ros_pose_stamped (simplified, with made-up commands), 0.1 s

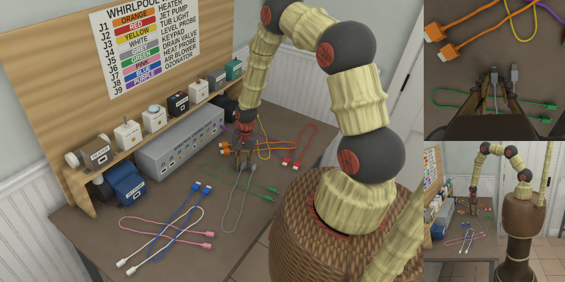R 408 -339 860, 0 0 -100, -100 -5 0, 27. Base. Camera 147 568 1777, 31 -70 -64, -92 -40 -1
pose: {position: {x: 0.4079, y: -0.3387, z: 0.8604}, orientation: {x: -0.725, y: 0.689, z: 0.000, w: 0.001}}
gripper: {position: 0.0266}
base: {forward: 0.0000, left: 0.0000, turn_left: 0.000}

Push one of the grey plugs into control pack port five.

pose: {position: {x: 0.4079, y: -0.3387, z: 0.8578}, orientation: {x: -0.725, y: 0.689, z: 0.001, w: 0.001}}
gripper: {position: 0.0166}
